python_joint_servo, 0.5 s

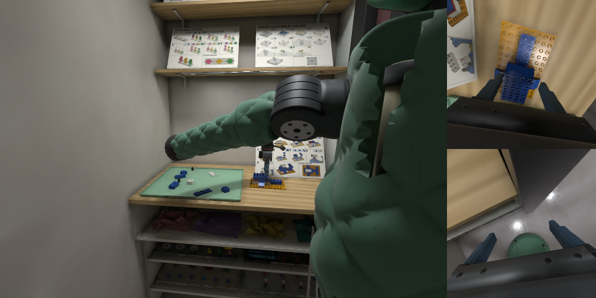R joints 60 39 -99 144 -146 98 -76, 423 -61 24, 34 0 -94, 0 -100 0, 110. L joints 47 63 -54 113 71 -93 -36, 681 394 79, 0 1 -100, -98 -18 -1, 75. Torso joints 758. Base. Camera -504 241 472, 92 31 -22, 32 -95 0
right.servo_j([1.042, 0.674, -1.726, 2.507, -2.551, 1.717, -1.327])
right.gripper.move(0.110)
left.servo_j([0.815, 1.094, -0.944, 1.970, 1.233, -1.629, -0.630])
left.gripper.move(0.075)
torso.move(0.758)
base.move(0.000, 0.000, 0.000)

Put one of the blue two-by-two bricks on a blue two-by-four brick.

right.servo_j([1.042, 0.675, -1.726, 2.506, -2.551, 1.716, -1.327])
left.servo_j([0.689, 1.315, -0.883, 2.072, 1.302, -1.511, -0.350])
base.move(0.000, 0.000, -0.001)
